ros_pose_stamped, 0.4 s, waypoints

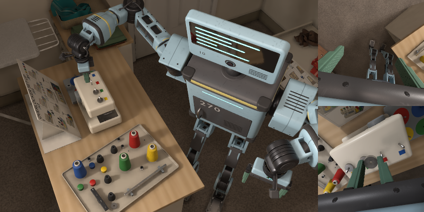R 208 -631 285, 0 1 -100, -74 -68 0, 27. L 388 254 406, 1 -1 -100, 7 -100 1, 110. Base. Camera 961 176 1430, -54 -30 -79, -50 87 1
right_pose: {position: {x: 0.2077, y: -0.6312, z: 0.2847}, orientation: {x: -0.916, y: 0.401, z: 0.001, w: 0.003}}
right_gripper: {position: 0.0270}
left_pose: {position: {x: 0.3879, y: 0.2544, z: 0.4064}, orientation: {x: 0.999, y: 0.034, z: 0.003, w: 0.006}}
left_gripper: {position: 0.1100}
base: {forward: 0.0000, left: 0.0000, turn_left: 0.000}

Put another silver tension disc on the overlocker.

right_pose: {position: {x: 0.1790, y: -0.6363, z: 0.2737}, orientation: {x: -0.914, y: 0.405, z: 0.003, w: 0.004}}
right_gripper: {position: 0.0211}
left_pose: {position: {x: 0.3881, y: 0.2541, z: 0.4066}, orientation: {x: 0.999, y: 0.034, z: 0.002, w: 0.006}}
base: {forward: -0.0006, left: -0.0005, turn_left: 0.000}
